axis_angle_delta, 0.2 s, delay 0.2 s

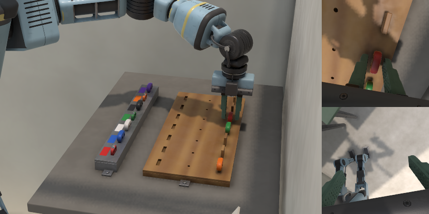R 331 -320 332, 0 0 -100, 0 -100 0, 110. L 505 622 42, 0 1 -100, 83 55 0, 26. Base. Camera 1327 -462 720, -64 63 -44, 70 72 1

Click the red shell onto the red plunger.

left position: 0.0 0.0 0.0; rotation: -0.77 -0.64 0.00 0.5; gripper: 0.3
